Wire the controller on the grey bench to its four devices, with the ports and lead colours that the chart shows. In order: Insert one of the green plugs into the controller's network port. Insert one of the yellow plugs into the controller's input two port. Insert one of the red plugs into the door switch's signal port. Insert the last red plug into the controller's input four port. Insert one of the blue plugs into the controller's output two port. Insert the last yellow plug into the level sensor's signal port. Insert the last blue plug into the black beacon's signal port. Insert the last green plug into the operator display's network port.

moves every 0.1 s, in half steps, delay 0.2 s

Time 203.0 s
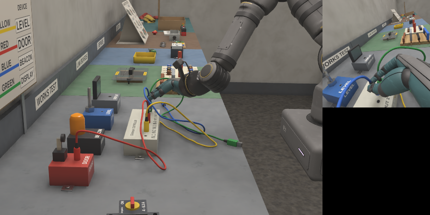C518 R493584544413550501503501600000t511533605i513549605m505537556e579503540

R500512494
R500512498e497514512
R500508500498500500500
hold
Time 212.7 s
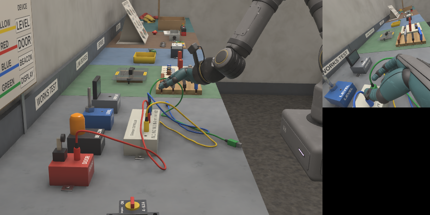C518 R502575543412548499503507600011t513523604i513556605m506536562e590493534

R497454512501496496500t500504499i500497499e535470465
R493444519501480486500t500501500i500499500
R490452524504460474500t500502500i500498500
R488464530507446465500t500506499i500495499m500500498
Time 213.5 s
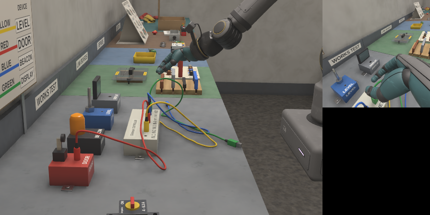C518 R500565549430567474470505595006t513526604i513553605m505536562e601485523

R484490531523438466500
R484494531524440469500
R484496531528440470500
R485498529531440473500
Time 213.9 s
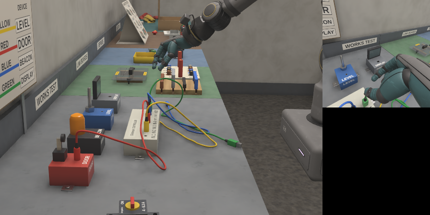C518 R498563554457583463439503579009t513524604i513555605m505536562e598486525

R485500529533438475500
R485502527534438480500
R485506525535440482500
R486510523539440485500
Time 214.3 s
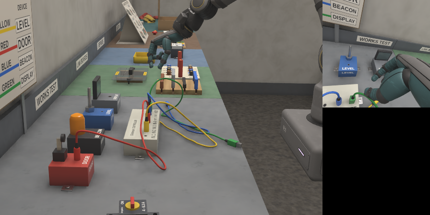C518 R497564559483594469415502553009t513524604i513555605m505536562e593490531

R488512522540440489500
R489516520541440492500
R491518518540440496500
R492522515539440499500
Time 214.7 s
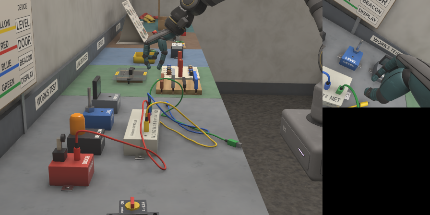C518 R495566564498599488402501521009t513524604i513555605m505536562e590494536

R495526513541438502500
R496530509540438506500
R498534508539438508500
R499536504538440512500
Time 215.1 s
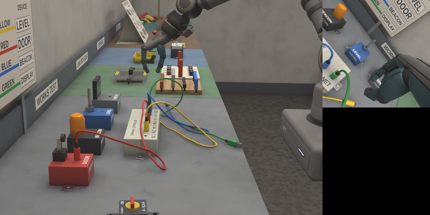C518 R494570567498599511401500485009t513524604i513555605m505536562e589498541

R499538504533444514500
R500544502524460512500
R500548502513476507500
R500538500
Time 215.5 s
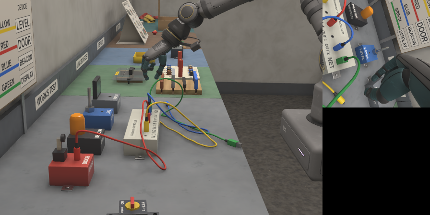C518 R494576568485595528411500455009t513524604i513555605m505536562e592503548

R500522500502498500500
hold
hold
hold
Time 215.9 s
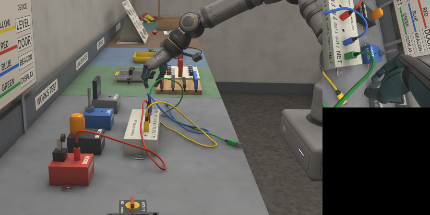C518 R494581568483594530413500451009t513524604i513555605m505536562e592505550

R501522504498504500500
R502548509497506497500
R504584516495512497500
R506602518495514497500
R506600516497514497500
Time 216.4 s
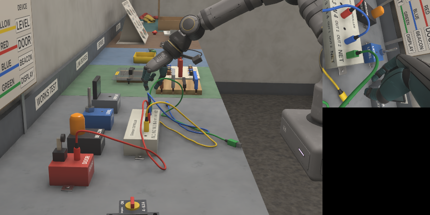C518 R494586569484594529412500453009t513524604i513555605m505536562e590507551

R503582511
R500560506498506500500
R501546504
R499528504
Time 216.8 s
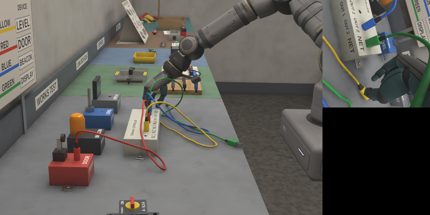C518 R495602572488595528409500459009t513524604i513555605m505536562e587514554

R500514502
hold
hold
Rt500504500i500496500
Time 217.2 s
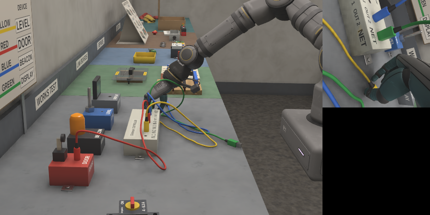C518 R495606572488595528408500460009t513524604i513554605m505536562e586517555

hold
Ri500495500
Rt500504500i501494500
Ri501494500
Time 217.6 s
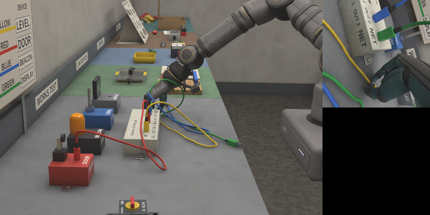C518 R495606572487595528408499460004t513527604i513552606m505536562e586517555

Rt500503500i501493499
Rt500503500i501492499
Rt500503500i501493499
Rt500502499i501495498
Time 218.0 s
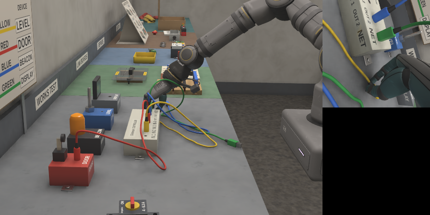C518 R495606572487595528408499460000t513530604i513548606m505536562e586517555

Rt501506497i502491496m501500498
Rt501510496i502489495m501500497
hold
Rm500500497
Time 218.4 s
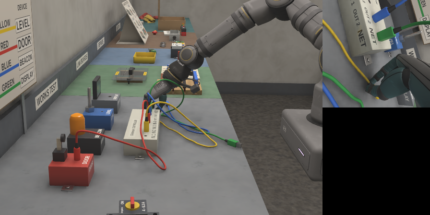C518 R495606572487595528408499460000t513530604i514546605m505536560e586517555

Rm500500497
hold
Rm500500497
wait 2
R499480504m500500498
R496458507499502498500
